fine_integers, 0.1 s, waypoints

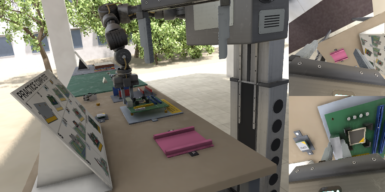R 427 -244 61, 0 0 -100, -99 14 0, 24. L 511 369 304, 0 0 -100, 69 -73 0, 110. Base. Camera 704 664 334, -36 -90 -26, -91 40 -11
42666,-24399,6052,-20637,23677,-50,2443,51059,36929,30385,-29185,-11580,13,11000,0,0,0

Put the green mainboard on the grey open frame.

42345,-24243,5240,-20680,23664,79,0,51069,36977,30321,-29163,-11572,61,11000,100,0,3
